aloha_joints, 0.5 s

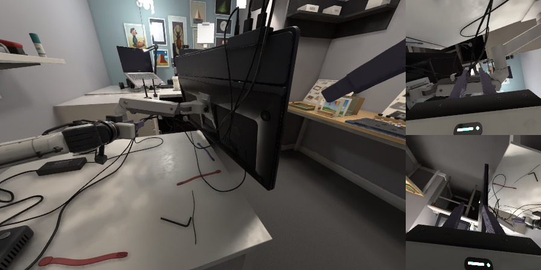R joints 7 134 39 111 127 -62 17, 437 -208 372, 72 21 -66, -42 89 -18, 56. L joints 106 68 -103 112 22 -51 76, 662 357 196, 97 11 -22, -9 99 8, 34. Torso joints 130. Base. Head 7 26. Camera 161 11 401, 89 11 -44, 12 -99 0
[1.848, 1.187, -1.805, 1.958, 0.378, -0.885, 1.323, 0.27, 0.118, 2.346, 0.688, 1.945, 2.217, -1.075, 0.304, 0.44, 0.130, 0.000, 0.000, 0.000, 0.122, 0.451]

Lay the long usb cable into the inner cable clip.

[1.800, 1.024, -1.812, 1.922, 0.315, -0.988, 1.434, 0.33, 0.118, 2.346, 0.688, 1.945, 2.217, -1.075, 0.305, 0.44, 0.130, 0.000, 0.000, 0.000, 0.122, 0.451]
